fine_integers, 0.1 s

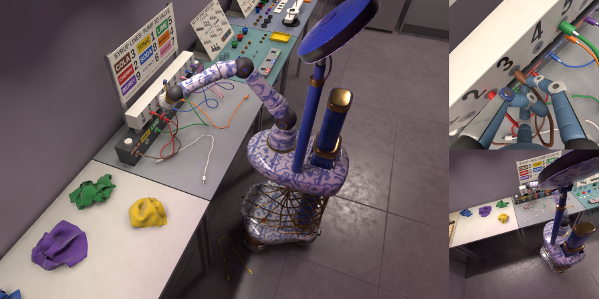R 681 130 1052, 59 -34 -73, -80 -31 -51, 19, tips 0 28 103, 8 8 146, -11 8 146. Base. Camera -144 1226 2169, 27 -62 -74, -92 -39 -1
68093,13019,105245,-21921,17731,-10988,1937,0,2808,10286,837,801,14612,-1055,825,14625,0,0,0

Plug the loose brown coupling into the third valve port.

68282,13059,105416,-21933,17733,-10977,483,0,2815,10276,25,819,14289,-348,975,14325,-20,1,2
